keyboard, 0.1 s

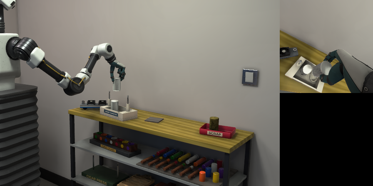R -142 320 2136, 0 100 0, 74 0 67, 43, tips 15 16 124, 24 73 125, 6 73 125, -10 43 56, -22 42 51. Base. Camera 567, 0 19 98, 100 -2 0

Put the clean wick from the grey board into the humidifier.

> d10 f16 s8 q2 x15
